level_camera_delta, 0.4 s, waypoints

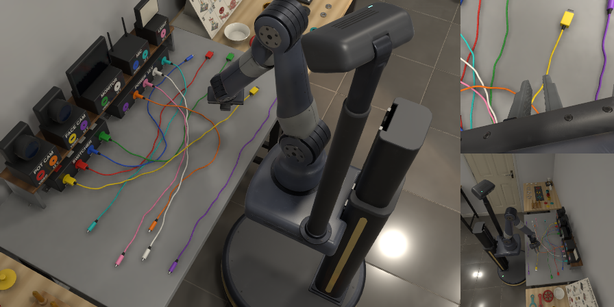R -12 1224 1035, 2 87 49, 100 1 -5, 20. Base. Camera 1320, 0 83 56, 100 0 0

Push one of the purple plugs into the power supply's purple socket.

R624514579500538500500 B500500500
